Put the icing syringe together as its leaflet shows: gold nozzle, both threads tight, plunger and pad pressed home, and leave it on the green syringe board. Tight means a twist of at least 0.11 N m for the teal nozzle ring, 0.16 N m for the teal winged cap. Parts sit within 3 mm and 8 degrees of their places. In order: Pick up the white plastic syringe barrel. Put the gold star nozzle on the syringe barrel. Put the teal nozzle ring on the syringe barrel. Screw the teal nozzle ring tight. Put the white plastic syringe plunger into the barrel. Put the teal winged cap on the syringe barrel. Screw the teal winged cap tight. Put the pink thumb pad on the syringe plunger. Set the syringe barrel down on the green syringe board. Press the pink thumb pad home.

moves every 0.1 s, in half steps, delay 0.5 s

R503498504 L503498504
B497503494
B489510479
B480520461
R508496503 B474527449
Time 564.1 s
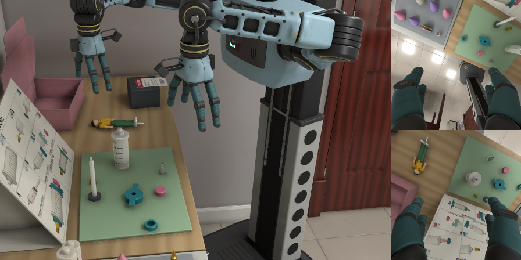C530 R435643575500600500553500415112t519434631i519566631m481566631r481434631e457600648 L505627498500600500447500585112t519566631i519434631m481434631r481566631e581585504

L512496500 B472528446
L506500497 B475524453
B483516468
B494507484
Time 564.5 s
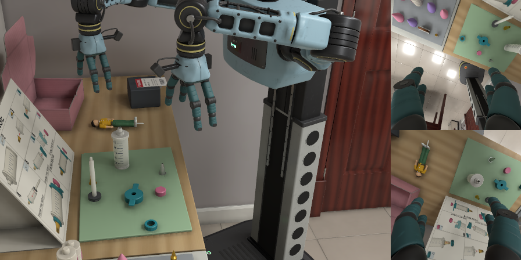C530 R437644582501600500548500412112t519434631i519566631m481566631r481434631e465599654 L502627501500600500452500588112t519566631i519434631m481434631r481566631e580585502

B504504484
B510508470
B514512454
B515514447
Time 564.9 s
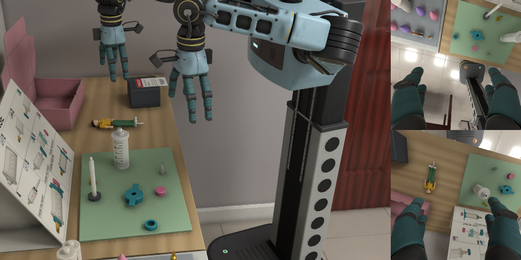C530 R448643595500600500537500407112t519434631i519566631m481566631r481434631e480599662 L503626507499600500463499593112t519566631i519434631m481434631r481566631e577585499

B514513450
B510510462
B505504481
hold
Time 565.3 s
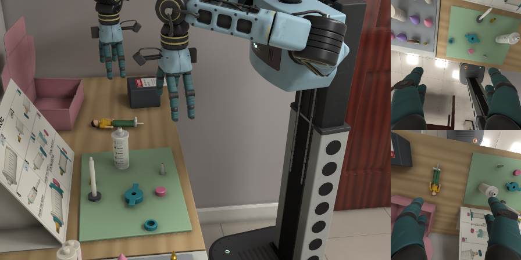C530 R443644604500600500528500404112t519434631i519566631m481566631r481434631e485600668 L490627511500600500472500596112t519566631i519434631m481434631r481566631e564585496

hold
hold
hold
hold
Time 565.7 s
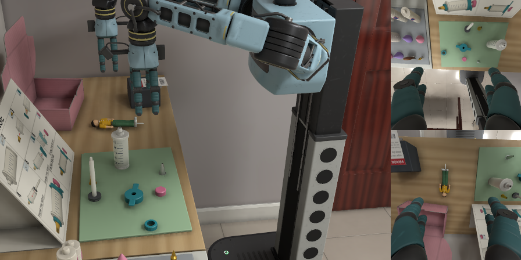C530 R440644614500600500518500402112t519434631i519566631m481566631r481434631e488600673 L476627516500600501482500598112t519566631i519434631m481434631r481566631e550585494

hold
hold
hold
hold
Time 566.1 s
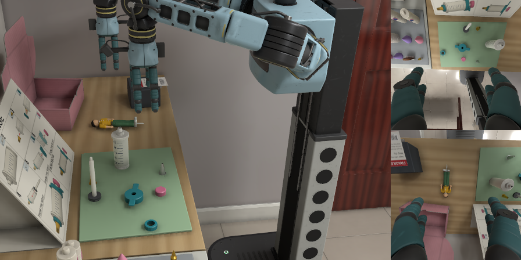C530 R441643615500600500517500402112t519434631i519566631m481566631r481434631e488599674 L477626517500600500482500598112t519566631i519434631m481434631r481566631e549585494

hold
hold
hold
R502508502e499510496 L502508502e496508503
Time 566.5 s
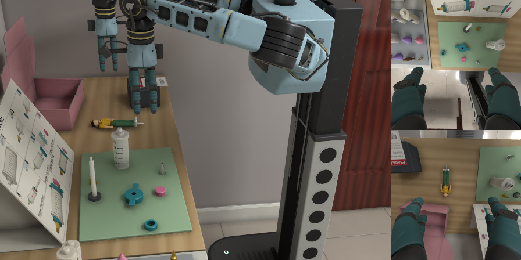C530 R440644615500600500517500402112t519434631i519566631m481566631r481434631e488600674 L476627517500600500482500598112t519566631i519434631m481434631r481566631e549585494

R503524504e499526496 L502522502e496524503
R503542504e499544496 L502542502e496542501
R502558502e500556498 L502556502e496554501
R502564502e498560498 L502564502e496560499
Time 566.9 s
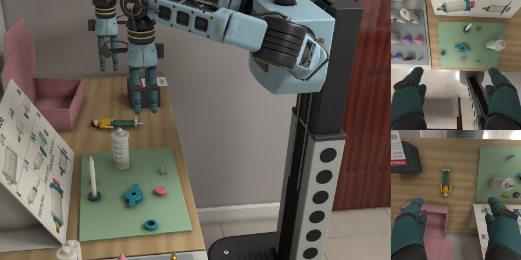C530 R440643615500600500517500402112t519434631i519566631m481566631r481434631e488600674 L476627517500600500482500598112t519566631i519434631m481434631r481566631e549585494

R502560502e500558498 L502560502e496556501
R502548502e499552496 L503548504e496552503
R502530502e501540494 L503530504e497540505
hold
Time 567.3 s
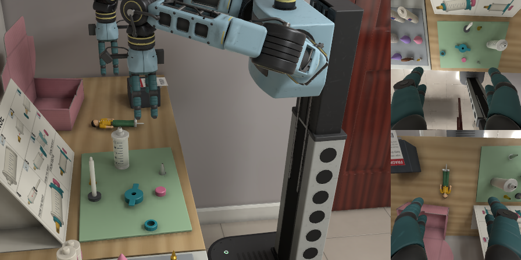C530 R440648615500600500517500402112t519434631i519566631m481566631r481434631e488603674 L476631517500600500482500598112t519566631i519434631m481434631r481566631e549588494

hold
hold
hold
R506504499496488503500t500508500i500492500m500492500r500508500 L486514516500516500500t500492500i500508500m500508500r500492500
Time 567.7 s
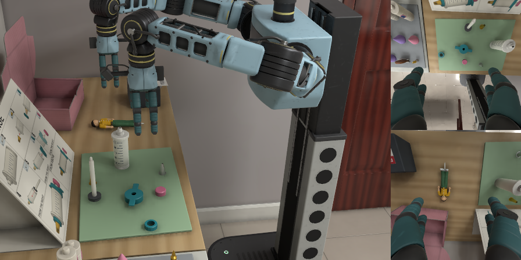C530 R440658615500600500517500402112t519434631i519566631m481566631r481434631e488614674 L476641517500600500482500598112t519566631i519434631m481434631r481566631e549599494

R507506495491474505500t500512500i500488500m500488500r500512500 L464532531500534500500t500488500i500512500m500512500r500488500
R511510490485458510500t500511500i500489500m500489500r500511500 L437554551500558500500t500489500i500512500m500512500r500488500
R510514486484446514500t500511499i500489499m500489499r500511499 L415570569500576500500t500489500i500511500m500511500r500489500
R514518484482436519500t500511500i500489500m500489500r500511500 L402582578500590502500t500489500i500511500m500511500r500489500e402524564
R516518482481432521500t500511500i500489500m500489500r500511500 L399588583500594502500t500489500i500511500m500511500r500489500e398532577
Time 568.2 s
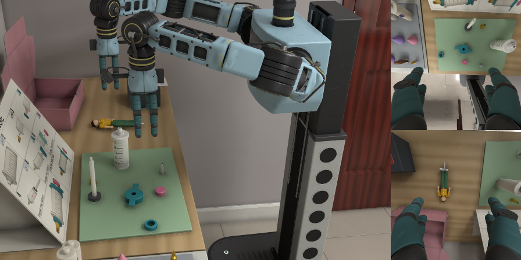C530 R440659615500600500518500402112t519434631i519566631m481566631r481434631e488615674 L476642517500600500482500598112t519566631i519434631m481434631r481566631e548600494

R516518482481432523500t500504500i500494500m500494500r500506500 L399588583501596504500t500489500i500511500m500511500r500489500
R516516482483432525500t500514499i500478499m500478499r500522499 L402586580501592504500t500489500i500511500m500511500r500489500
R516518482486434528500t500504500i500495500m500495500r500505500 L415574571501580504500t500489500i500511500m500511500r500489500
R515518480486434530500t500516498i500478497m500478497r500522497 L435558556501562504500t500488500i500511500m500511500r500489500
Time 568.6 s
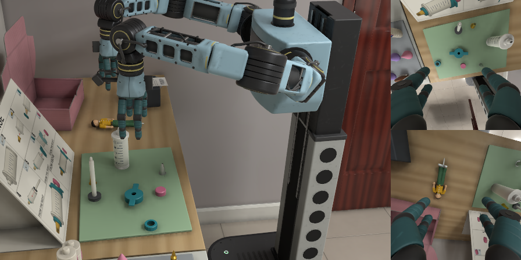C530 R441660613496600493537495407089t519448631i519553631m481553631r481447631e489616678 L467649523501600500509500600090t519553631i519447631m481447631r481553631e539601499

R515518480486434532500t500495500i500507500m500507500r500493500 L460536534501538504500t500490500i500512500m500512500r500488500
R517516479489436534500i500508500m500508500r500492500 Lt500494500i500505500m500505500r500495500
R517518479489436536500 L497504505t500497500i500506500m500506500r500494500
R517518479491438540500 Lt500496499i500505499m500505499r500495499
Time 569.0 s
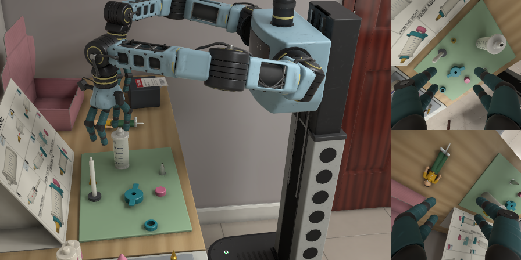C530 R443664609488597480570494429066t519459631i519541631m481541631r481459631e490620685 L450664536501600500559499581063t519539631i519459631m481459631r481541631e523608512

R515520480492440542500 Lt500493498i500511497m500511497r500490497
R515518480494440543500 Lt500500499i500502500m500502500r500498500
R515518480494442545500 Lt500502500
R515518478497442547500 Lt500504501r500503501
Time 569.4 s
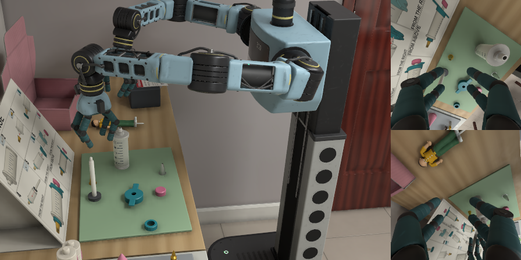C530 R445667605481593467592505461057t519462631i519535631m481535631r481465631e491624691 L441671543501600500579499561039t519526631i519471632m481471632r481529632e515614522

R515518478497444549500
R515520480497446551500e510518517
R515520480497448553500e510514517 Li500499500
R515520480500450555500
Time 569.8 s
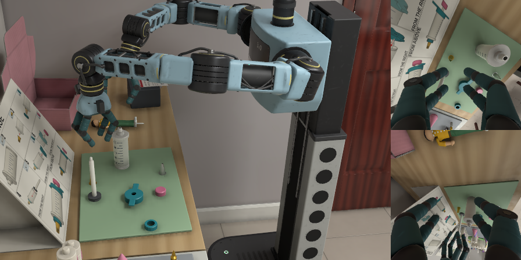C530 R447670602474585455596527494066t519459631i519541631m481541631r481459631e493628696 L441671544500600500579500561027t519521630i519478630m481478630r481522630e515614522

R515518480502452556500
R517518477502454558500
R515520478502456560500
R515520480502458560500
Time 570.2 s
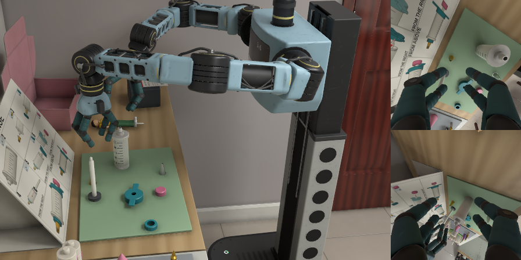C530 R449673598468576444582552524066t519459631i519541631m481541631r481459631e495632700 L441671544500600500579500561033t519525631i519476631m481476631r481525631e515614522

R515520480505460562500
R517520479505464564500
R517520477505466566500
R517520477505468566500
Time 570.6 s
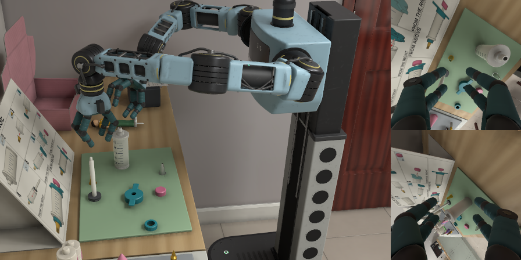C530 R451676593462564433547576545066t519459631i519541631m481541631r481459631e497635703 L441671544500600500579500561034t519525631i519475631m481476631r481525631e515614522

R517520477508468568500e518566496
R515520478508472568500e529588494
R515520476508474570500e549620489
R513520478508478570500e568640482
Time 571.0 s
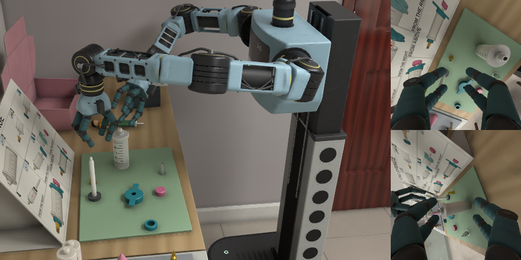C530 R453679590458553426511584554066t519459631i519541631m481541631r481459631e498639703 L441671544500600500579500561034t519525631i519475631m481476631r481525631e515614522

R511520480508482572500e583646472
R510520482508484572500e588632465
R510522482508488574500e587614459
R510522482508490574500e581592456
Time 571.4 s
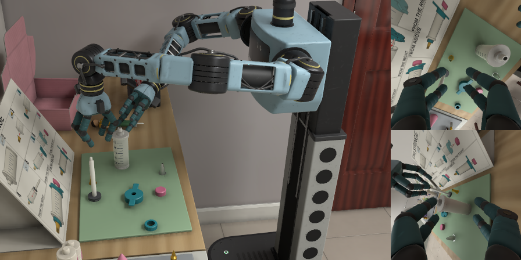C530 R455682586455539420469578555066t519459631i519541631m481541631r481459631e501649703 L441671544500600500579500561034t519525631i519475631m481476631r481525631e515614522

R512522482508494574500e572574455
R511520480510496569500e561558457
R512518482508498559500
R510514486507500548500
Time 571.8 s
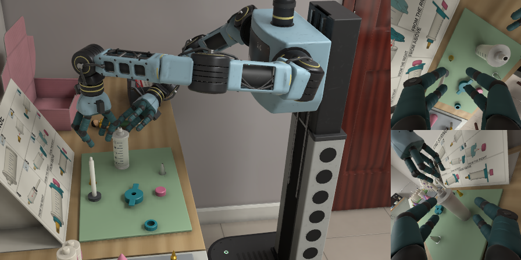C530 R458685582453524415435555552066t519459631i519541631m481541631r481459631e512671700 L441671544500600500579500561034t519525631i519475631m481476631r481525631e515614522

R507508493504500530500
hold
hold
hold
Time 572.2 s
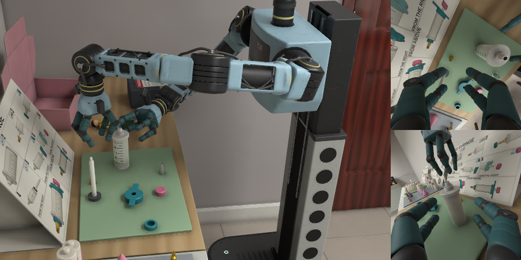C530 R459688579451509413416520550066t519459631i519541631m481541631r481459631e524684693 L441671544500600500579500561034t519525631i519475631m481476631r481525631e515614522

hold
hold
R502498500
R504498499 L504498501
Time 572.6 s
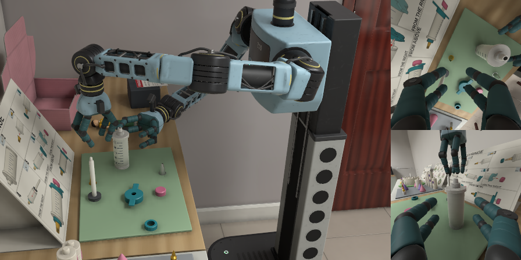C530 R460690577450501413413500550066t519459631i519541631m481541631r481459631e528688690 L441671543500600500579500561034t519525631i519475631m481476631r481525631e515614522

hold
hold
L504498499
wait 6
R494502489t500505500i500495500m500495500r500505500
R487506478498500502500
R479508467t500505500i500495500m500495500r500505500
R479508463t500503500i500495500m500495500r500505500
R479504463t500509499i500486498m500486498r500514498
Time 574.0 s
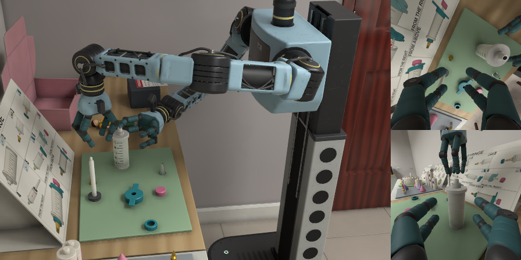C530 R460690577450501413413500550066t519459631i519541631m481541631r481459631e528688689 L441671543500600500579500561034t519525631i519475631m481476631r481525631e515614522

R481500464t500504500i500495500m500495500r500505500
R488500475t500499500i500502500m500502500r500498500
R494500487
hold
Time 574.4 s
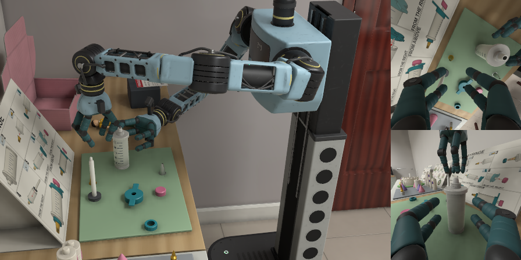C530 R458691573450500413413500550057t519464631i519536631m481536631r481464631e527688686 L441671543500600500579500561034t519525631i519475631m481476631r481525631e515614522

hold
R502498502
Rm500501500r500499500
Rt500512500i500488500m500488500r500512500 L502502502500490500500
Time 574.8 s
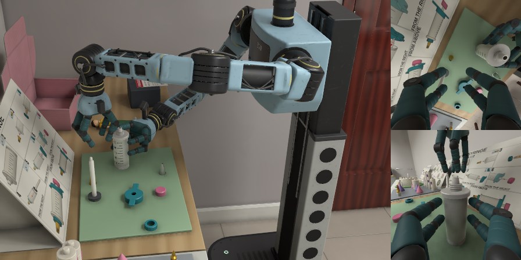C530 R455692567450499413413500550050t519466631i519533631m481532631r481468631e523688680 L441671543500600500579500561034t519525631i519475631m481476631r481525631e515614522

R502498502500502500500 L503508504500472500500
Rt500512500i500488500m500488500r500512500 L501516504498448500500
Rt500504499i500492498m500492498r500507498 L499524504498422500500
Rt500516494i500473490m500474490r500525490 L499530506500404500500
R502500500500502500500t500527488i500458478m500458478r500540479 L499534506500394500500e492510513
R502486500t500531486i500455474m500455474r500545475 L497534507500392500500e494510515
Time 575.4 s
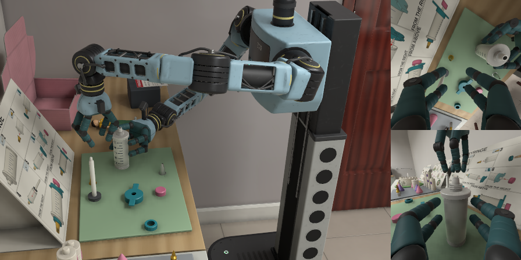C530 R454692567450500413413500550049t519468631i519533631m481533631r481467631e523688680 L441671543500600500579500562034t519525631i519475631m481476631r481525631e515614522

R504466499500500500500r500544475e498500498 L497534507500390500500e492508515
R519448491500494500500t500529487i500455474e496500499 L497532507500390502500
R543444476500488500500e503504492 L499534506498390500500
R563452463500486500500e514510482 L499534506498390500500
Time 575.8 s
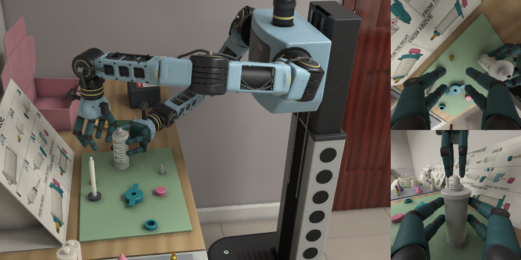C530 R454692567449500414414500551037t519474631i519527631m481527631r481473631e524689679 L441675544500600500550500587034t519525631i519475631m481476631r481525631e514615523

R571462460500486502500e521514477 L499534506500392500500
R558476468500488502500e519512479 L499538506500408502500
R536486481e510506486 L501548504500436502500
L503546504498466500500
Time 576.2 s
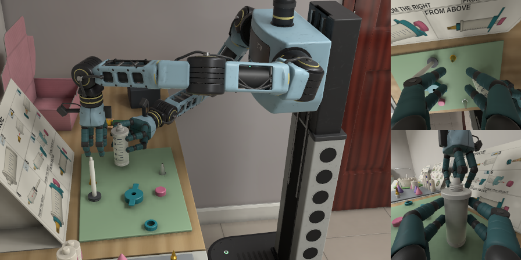C530 R456686566450500413413500550036t519475630i519527631m481526631r481475631e525690679 L440682545500600500481500598034t519525631i519475631m481476631r481525631e513617525

L502530502500486500500
hold
L502502502
hold
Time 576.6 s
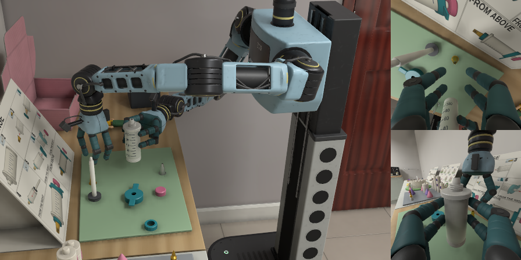C530 R466681560457500410410499543036t519475630i519527631m481526631r481475631e529692675 L439688546500600500430500571034t519525631i519475631m481476631r481525631e512620527

hold
hold
hold
hold
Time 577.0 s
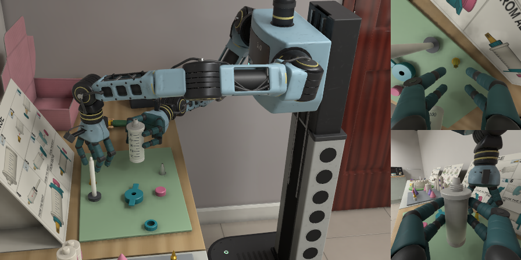C530 R467681560457500410410499543036t519475630i519527631m481526631r481475631e529692675 L439693546501600500423500564034t519525631i519475631m481476631r481525631e512621527

L504508499498500500500t500495500i500505500m500504500r500495500
L504520499
L504536501t500497500i500505499m500506499r500495499
L502544502t500490497i500516495m500517495r500484495
L502542502t500499500i500501500m500501500r500499500
L502534500
L504520499500500502500
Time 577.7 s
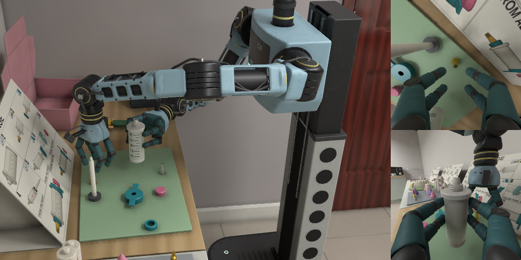C530 R467680560458500409409499542036t519475630i519527631m481526631r481475631e528692675 L439694546500600500423500564030t519523631i519477631m481477631r481523631e511622527

hold
hold
Lm500499500
hold
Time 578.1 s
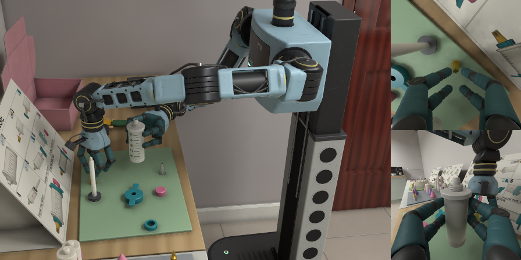C530 R467681560458500409409499542036t519475630i519527631m481526631r481475631e528692675 L439700546501600500423501564013t519516630i519486629m481487629r481513629e511625528

hold
Lt500495500i500505500m500505500r500496500
hold
L502498502500502500500t500495500i500505500m500505500r500495500
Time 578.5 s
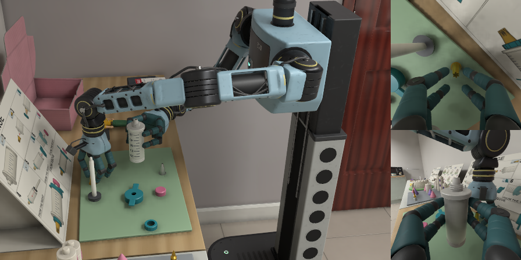C530 R467680560458500409409499542036t519475630i519527631m481526631r481475631e529692675 L439703546500600500423500564023t519520631i519481631m481481631r481519631e511627528

L502494502t500495500i500505500m500505500r500496500
L504470501t500496500i500504500m500505500r500496500
L507440503t500498499i500503499m500503499r500498499
L521404507500514500500t500496498i500509496m500507497r500493497
L536380515500528500500t500492496i500514493m500511494r500489495e524424468
L551360519500542500500t500491496i500514493m500511494r500488495
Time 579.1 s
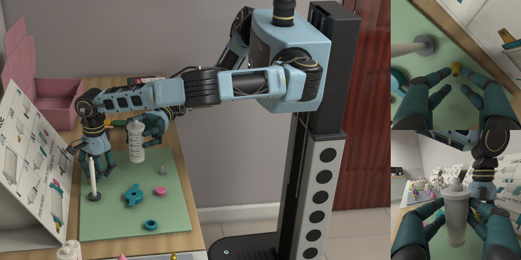C530 R467680560458500409409499542036t519475630i519527631m481526631r481475631e528692675 L439703546500600500423500564014t519515631i519485631m481485631r481516631e511627528

L560352524500548498500i500514494m500508496
L564350525500550498500
L571356528500552498500
L590384538502554498500e546440467
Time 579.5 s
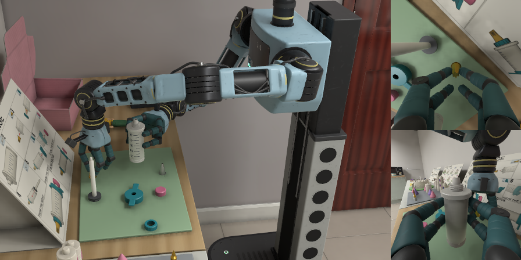C530 R467681560458500409409499542036t519475630i519527631m481526631r481475631e528692675 L440695547500600500425500566010t519513631i519487631m481490630r481512630e512622526

L609418545501554496500e549450463
L607460545499544496500
L590488536499532496500
L556504522
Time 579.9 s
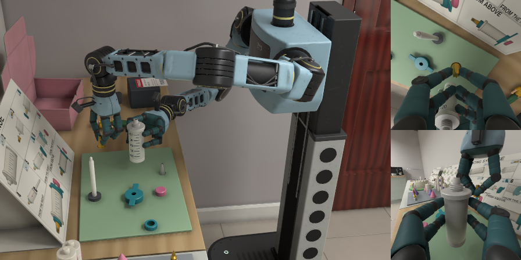C530 R467680560458500409409499542036t519475630i519527631m481526631r481475631e528692675 L448672550499600500443500582008t519512630i519488630m481494628r481506628e518608519

L528504510502510498500
hold
hold
L502500502500500498500
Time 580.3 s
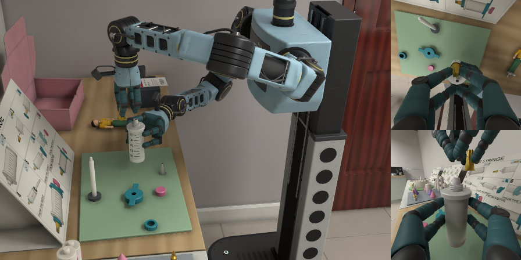C530 R467680560458500409409499542036t519475630i519527631m481526631r481475631e528692675 L464656557499600500470500595008t519512630i519488630m481494628r481506628e527599512

hold
hold
hold
hold
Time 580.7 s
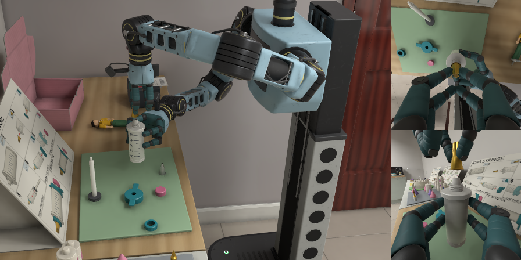C530 R467681560458500409409499542036t519475630i519527631m481526631r481475631e528692675 L470656559500600500478500597008t519512630i519488630m481494628r481506628e529599510

hold
hold
hold
L504502501500502502500
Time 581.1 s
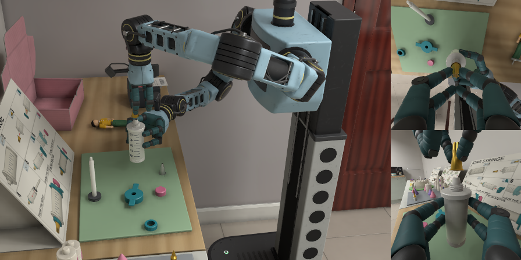C530 R467680560458500409409499542036t519475630i519527631m481526631r481475631e528692675 L470657559500600500478500597008t519512630i519488630m481494628r481506628e529599510

L504508501
L504514501
L504518501500500502500
L502520502
L502518502
L502516502
Rt500528488i500455473r500543476 L502512502
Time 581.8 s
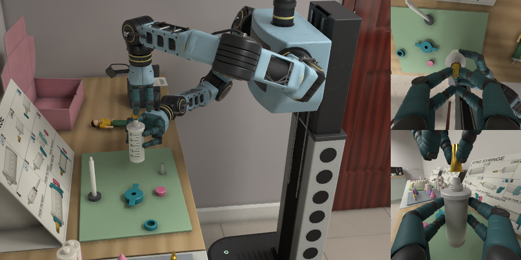C530 R467680560458500409409499542036t519475630i519527631m481526631r481475631e528692675 L471657559500600500478500598008t519512630i519488630m481494628r481506628e529599510

hold
hold
hold
Lt500494498i500510496m500505498r500495498
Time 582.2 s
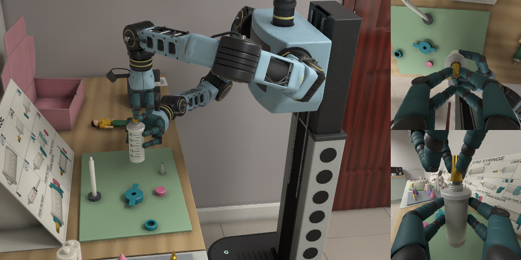C530 R467680560458500409409499542036t519475630i519527631m481526631r481475631e528692675 L471661559499600501478499598008t519512630i519488630m481494628r481506628e529600509

Lt500498499i500504499m500502499r500498499
Lt500501500i500499500m500499500r500501500
L502494502t500503500i500497500m500497500r500503500
L502472500t500505500i500495500m500495500r500505500
L503448493t500512500i500488500m500486502r500513502
L509438462t500510500i500490500m500486502r500514502e525480488
L514446427m500488502r500512502
L521476390i500497500m500493501
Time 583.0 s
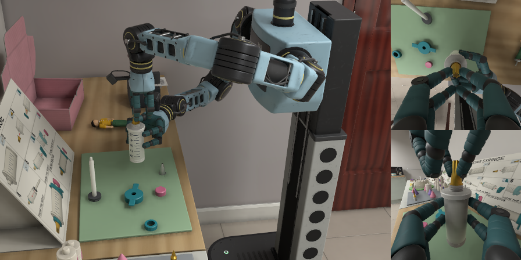C530 R467681560458500409409499542036t519475630i519527631m481526631r481474631e528692675 L471662559499600501478499598012t519514630i519486631m481493628r481508628e529601509

L523512365498500498500m500496501r500504501
L523556361t500500501m500497501
L522584370e554550440
L521604380e549550449
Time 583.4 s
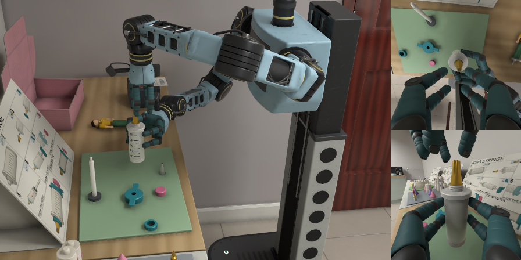C530 R467681560458500409409499542036t519475630i519527631m481526631r481474631e528692675 L471654556499600501478499598031t519524630i519477631m481481630r481519630e530599508

R502498502 L520610384
L522612386
L522614384
L520614386
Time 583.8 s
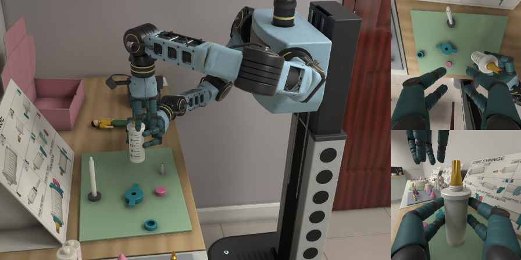C530 R467681559458500409409499542036t519475630i519527631m481526631r481474631e528692675 L475659532500600501478499598034t519525631i519475631m481476631r481524631e542604495

L519610392
L517600419
L511584450
L507554477
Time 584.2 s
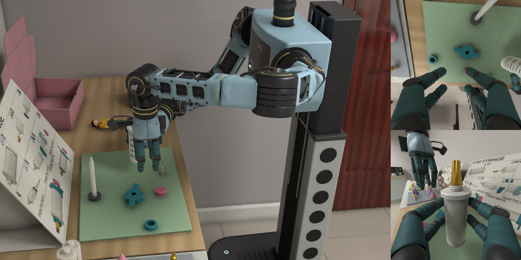C530 R467680559458500409409499542036t519475630i519527631m481526631r481474631e528692675 L477675515500600501478499598034t519525631i519475631m481475631r481524631e548611490

L503528493
L502508500
hold
hold
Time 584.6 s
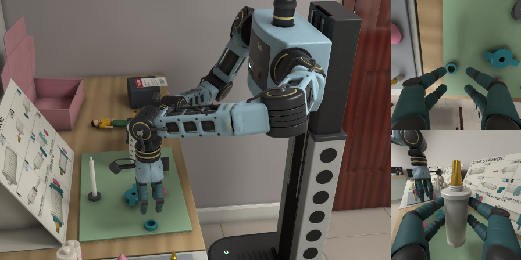C530 R467680559458500409409499542036t519475630i519527631m481526631r481474631e528692675 L480693499500600501478499598034t519525631i519475631m481475631r481524631e553619486

hold
hold
L501498504
hold
